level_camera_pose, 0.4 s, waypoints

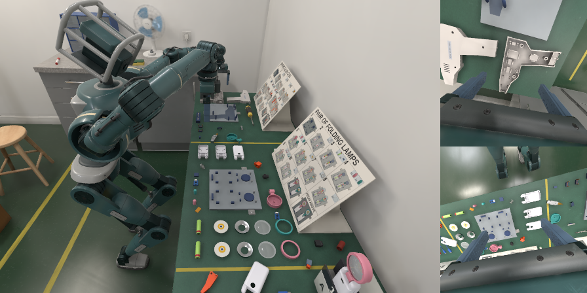R -32 411 755, 0 100 0, -3 0 100, 110. L 13 584 1459, 0 100 0, -100 0 -4, 110. Base. Camera 695, 2 61 79, 100 -4 0
R492603439500600500497500600110 L503646615500600500400500496110 B500500500

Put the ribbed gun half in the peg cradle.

L503649614500600500400500497074
